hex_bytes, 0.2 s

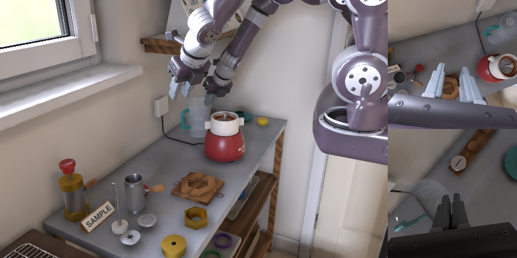R 52 438 1214, -32 85 41, 89 12 45, 8. L -44 283 866, -31 84 44, 83 0 56, 30. Base. Camera 575, -1 41 91, 100 2 0

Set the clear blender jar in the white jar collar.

82E9AE6A981A7EA7ECFEA8017FB804800800800AF5800800800
